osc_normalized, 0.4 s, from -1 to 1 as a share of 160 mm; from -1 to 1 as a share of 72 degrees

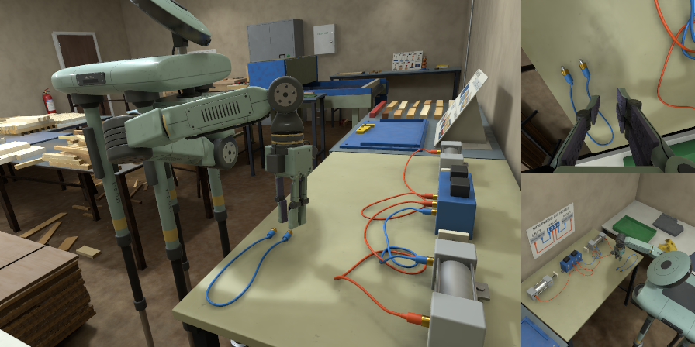R 587 -268 937, 2 -13 -99, 94 -32 6, 27. Base. Camera 838 -840 1255, -45 83 -33, 89 45 -9

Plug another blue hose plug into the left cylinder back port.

[-0.361, 0.188, -0.194, 0.098, 0.015, 0.210, 0.54, 0.000, 0.000, 0.000]
